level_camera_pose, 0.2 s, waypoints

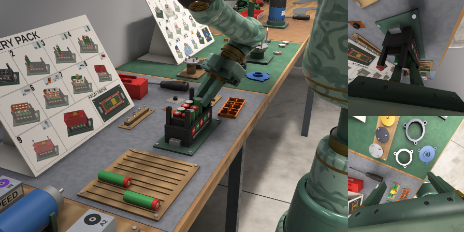R 193 263 1294, 0 100 0, 98 0 20, 110. L 70 385 921, -58 71 -40, 57 0 -82, 20. Base. Camera 467, 0 42 91, 100 0 0
R548566574500600500598500520110 L517596480442571460557500418020 B500500500

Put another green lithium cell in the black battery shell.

R548566574500600500598500521110 L517597480442571460557500418030
